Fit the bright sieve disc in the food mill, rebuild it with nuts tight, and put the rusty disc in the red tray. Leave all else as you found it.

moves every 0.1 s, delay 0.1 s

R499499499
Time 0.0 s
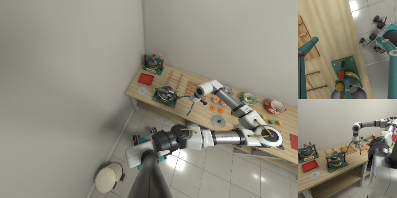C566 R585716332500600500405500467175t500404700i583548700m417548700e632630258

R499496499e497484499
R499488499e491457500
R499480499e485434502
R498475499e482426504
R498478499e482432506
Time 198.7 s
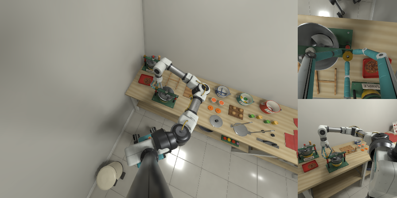C566 R515724382500600500435500576035t500476700i521512700m479511700e591665340

Rt500506500i495497500m505498500
Rt500506500i495497500m505498500
Rt500506500i499499500m505497500
R500499499500505500500t500502499i498499499m501499499
R499499499500525500500t500506498i491495497m507496498
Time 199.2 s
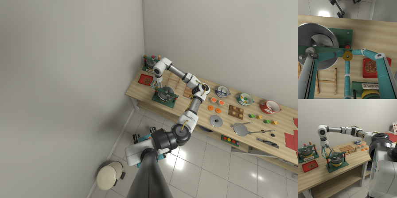C566 R515724382500600500436500577026t500482700i518510700m484510700e591665340

R499499499500549500500t500511496i485491495m512492495
R499499499500566500500i484492495
R499499498500573500500i485494495
R500499499500574500500
R500499499501575500500
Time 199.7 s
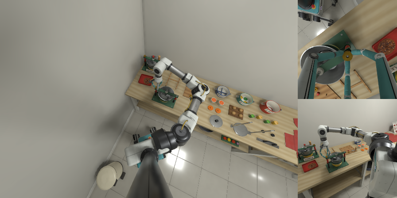C566 R515724382500600499507501600024t500482699i517509700m485510699e591666340

R500499499501575500500
R500499499500575499500e501501499
R500499499500575500500t500513496i483492494m514491495
R500499499500574500500t500514495i482491493m515490494
R500499499500574500500t500515495i481491493m516489493
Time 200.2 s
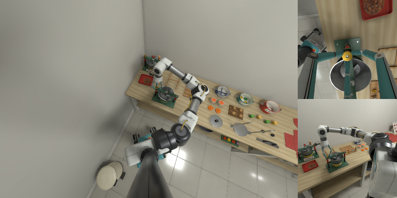C566 R515724382500600500592500539024t500482699i517509699m485509699e591667340

R500498499500575500500
R500498499500575500500
R500498498500575499500
R500499498500575499500
R500499498500575500500
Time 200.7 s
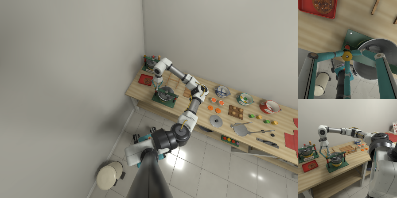C566 R515724382500600500569500428023t500482699i516509699m484509699e591669340

R500498499500575500500
R500498498500574500500
R499499498500574500500t500513496i485492494m516491494
R499498498500575499500t500511497i487493496m515492495e500502500
R499498498500575500500t500510497i488494496m513493495
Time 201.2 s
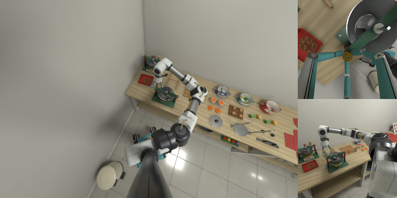C566 R515724382500600500478500403024t500483699i516509699m484509699e591671340

R499498499500575500500
R500499499500575500500
R500499498500575500500m512492496
R499499498500575500500
R499498499500570500500
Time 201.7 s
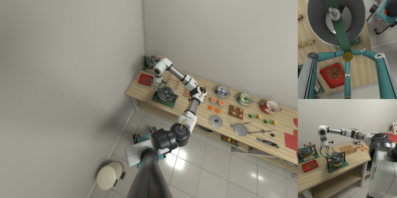C566 R515724382500600500403500477024t500483699i517510700m484510699e590672340

R499498499500550500500
hold
R499498499500509500500
hold
hold
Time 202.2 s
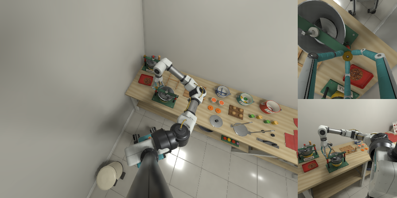C566 R515724382500600500405500531024t500483699i517510700m484510699e589674340

Rt500507498i489495497m509493497
R499498499500495500500t500502499i496498499m503498499
R499498499500475500500t500499500i501500500m499500500
R499499499500451500500t500499500i501501500m499501500
R500499498500434500500t500499500i502501500m499502500
R499499498500427500500t500498500i502501500m498502500
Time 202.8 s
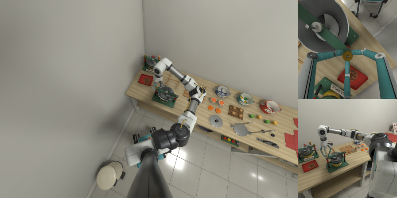C566 R515724382500600500400500508027t500480699i518510700m483510699e589673340

R499498498500426500500i502501500m498502500
R499498499501426500500t500498500
R500499499501426500500m499500500
R500499499501425500500t500499500
R499499498500425500500t500499500
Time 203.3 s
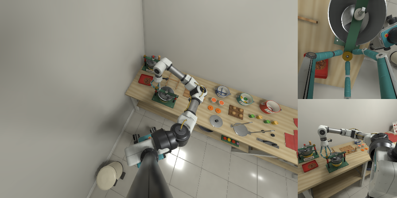C566 R515724382500600500446500416033t500478699i520512700m481512700e590671340

R499498499500425500500
R499499498500426500500t500499500
R500499498500425500500
R499499498500425500500e504493499
R499498499500425500500
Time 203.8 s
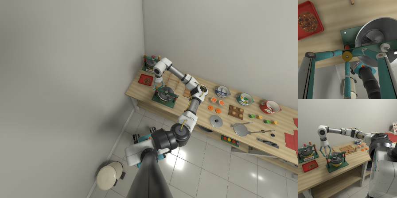C566 R515724382500600500551500414034t500477699i520512700m480512700e590670340

R499498499500426500500
R499499499500426500500
R499499499500426501500
R499498499500425501500
R500498498500425500500
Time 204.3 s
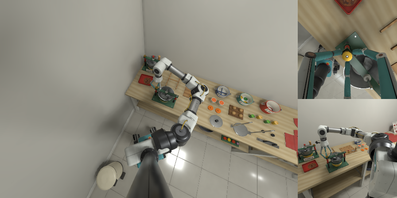C566 R514724382500600500600500507034t500477699i520512700m480512700e591667340

R500499498500425500500
R499499498500425500500
R499499499500426500500
R499498499500426500500
R499498499500426500500
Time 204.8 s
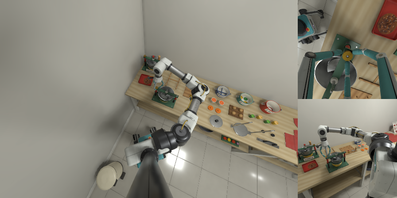C566 R515724382500600500529500596034t500477699i520512700m480512700e591666340

R499498499500425500500
R500499499500429500500
R500499498500450500500
R500499498500473500500
hold
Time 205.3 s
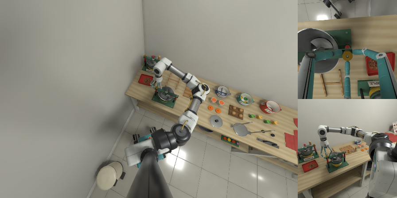C566 R515724382500600500441500581034t500477699i520512700m480512700e591665340

hold
hold
R499499499500501500500t500502500i497498499m502498500
Rt500504500i495497499m504497500
R499499499500501500500t500504500i495497500
R499498498500505500500t500504500i496498500m504498500
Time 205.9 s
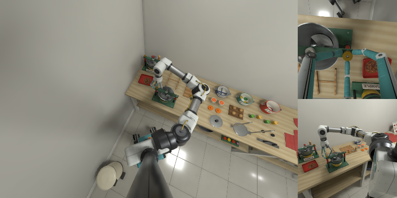C566 R515724382500600500435500576029t500479699i518510699m482510699e591665340

R499498498500525500500t500499500i501501500m505498500
R499499499500549500500t500503499i495497498m505497498e502498499
R499499499500566500500t500508497i488494495m511493495
R500499498500573500500t500508498i489494497m509493496
R500499498500574500500t500509497i489494496m509492496
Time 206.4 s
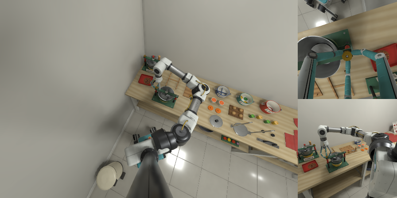C566 R514724382500600500475500597024t500480699i516509699m486511699e591665340

R500498498500575500500i488494496m510491496
R499498498500575500500t500510497i486493495m511489495
R499498498500575500500t500508498i488494496m509490496
R499498498500575500500
R499498498500575499500
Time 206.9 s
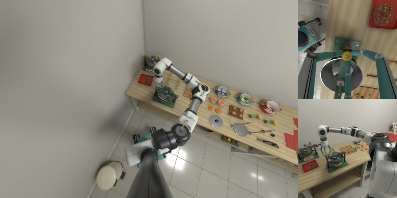C566 R515724382500600500575501566023t500481699i516509699m486511699e591666340

R499498498500575499500
R499499499500574499500
R499498499501574500500
R499498499501575500500
R499498499501575500500
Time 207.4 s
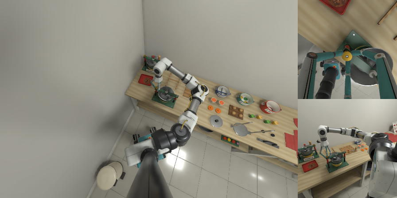C566 R515724382500600500593500464023t500481699i515509699m486510699e591668340

R499499499500575500500t500510497i488492496m511489495
R499499499500575500500t500512496i487491495m513488494
R499498499500575500500t500513496i485490494m515487493
R499498500500575500500
R499498500500575500500
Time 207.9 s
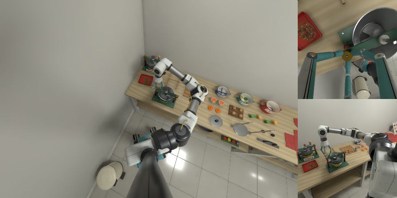C566 R514724382500600500509500400023t500482698i515509699m486510699e590670340

R500498500500575500500m514486494e501500499
R500498499500575499500
R500498499500575499500
R500499499500575500500
R500498499500575500500
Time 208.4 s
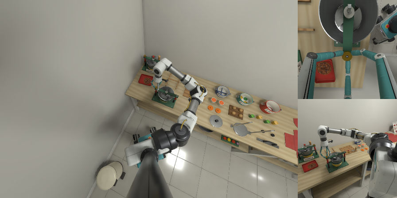C566 R514724382500600500415500447023t500481699i515509699m486510699e590672340

R501498499500570500500
R501498499500550500500
hold
R500498498500509500500
hold
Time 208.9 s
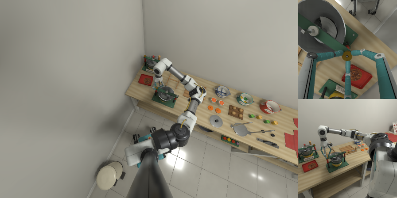C566 R515724382500600500405500530023t500482698i515509699m486510699e590674340

hold
hold
Rt500510497i488492496m510489496
R500498498500495499500t500503499i496497499m503496499
R500498498500474499500t500499500i501500500m499500500
R500499498500451500500i501500500m499500500
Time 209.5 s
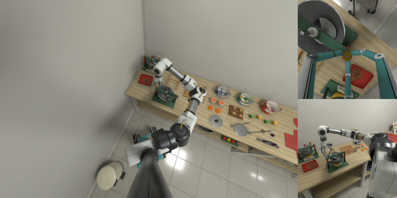C566 R515724382500600500403500525025t500481699i516510699m485511700e589673340

R500499499500434500500t500498500i502500500m499501500
R500499499500427500500t500498500m499501500
R499499499500425500500m500501499
R499499498500425500500t500501500
R499499498500425500500t500501500
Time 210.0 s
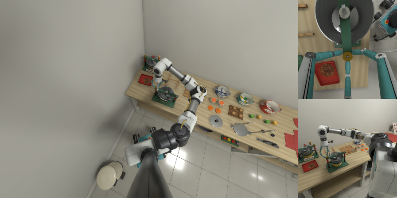C566 R515724382500600500422500438030t500478699i518510700m483512699e590672340

R499499498500426500500i501500499m499500500
R499498499500425500500
R499498499500425500500t500499500i501501500m498501500
R500498499500425500500m498500500
R499499498500426501500t500498501i501501501
